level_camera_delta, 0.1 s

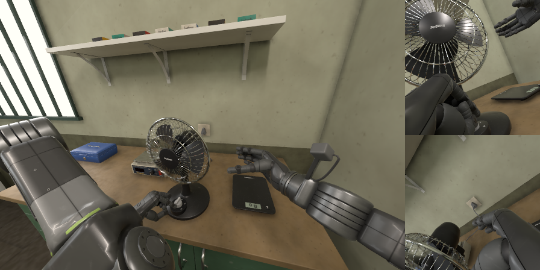R 93 221 349, -90 11 42, 42 -2 91, 96, tips 15 -11 123, 21 104 125, 4 104 125, -13 105 121, -28 103 103. L -128 432 372, 74 57 35, -35 78 -52, 0, tips 21 -44 81, 17 -48 124, 7 -43 74, -10 -40 66, -23 -39 60. Camera 507, -2 37 93, 100 4 0

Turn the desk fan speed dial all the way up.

R500500500t500499500i501500500m500500500r500500500l500500500 L503502503t500500500i500500500m500500500r500500500l500500500
